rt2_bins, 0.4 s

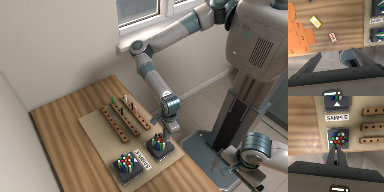R 520 -55 124, -1 0 -100, -21 -98 1, 11. L 529 295 272, 0 0 -100, 0 -100 0, 128. Base. Camera 944 355 1049, -39 -56 -73, -82 58 -1

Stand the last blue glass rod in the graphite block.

0 127 128 128 128 129 128 204 128 128 128 128 128 128 0 128 128 128
